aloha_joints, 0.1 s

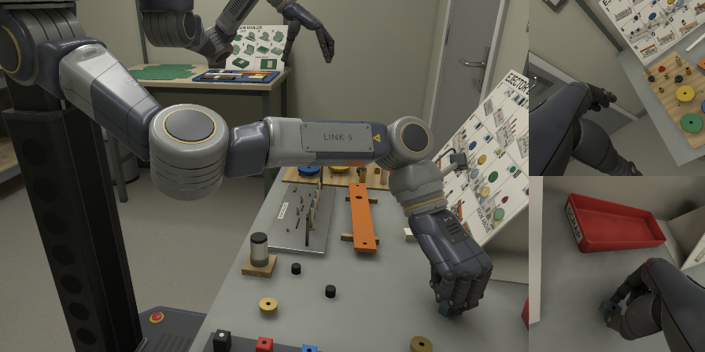R joints 16 69 -77 44 29 -75 81, 692 -229 20, 0 0 -100, 68 -73 0, 3, tips 15 33 124, 16 58 126, 6 44 74, -10 40 65, -21 39 59. L joints 87 77 -51 117 79 -97 20, 392 363 272, 0 0 -100, -100 0 0, 96, tips 15 12 123, 21 -106 124, 4 -106 125, -13 -107 122, -28 -104 102. Torso joints 567. Base. Camera 545 -718 426, -22 88 -42, 97 24 -2
[1.513, 1.339, -0.888, 2.035, 1.384, -1.685, 0.356, 1.00, 0.015, 0.012, 0.123, 0.021, -0.106, 0.124, 0.004, -0.106, 0.125, -0.013, -0.107, 0.122, -0.028, -0.104, 0.102, 0.281, 1.202, -1.339, 0.761, 0.509, -1.306, 1.410, 0.03, 0.015, 0.033, 0.124, 0.016, 0.058, 0.126, 0.006, 0.044, 0.074, -0.010, 0.040, 0.065, -0.021, 0.039, 0.059, 0.567, 0.000, 0.000, 0.000]

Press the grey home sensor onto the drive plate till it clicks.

[1.513, 1.339, -0.887, 2.035, 1.384, -1.686, 0.356, 1.00, 0.015, 0.012, 0.123, 0.021, -0.106, 0.124, 0.004, -0.106, 0.125, -0.013, -0.107, 0.122, -0.028, -0.104, 0.102, 0.281, 1.202, -1.339, 0.761, 0.509, -1.306, 1.410, 0.00, 0.016, 0.047, 0.120, 0.018, 0.045, 0.120, 0.006, 0.044, 0.071, -0.010, 0.040, 0.062, -0.021, 0.039, 0.056, 0.567, 0.000, 0.000, 0.000]
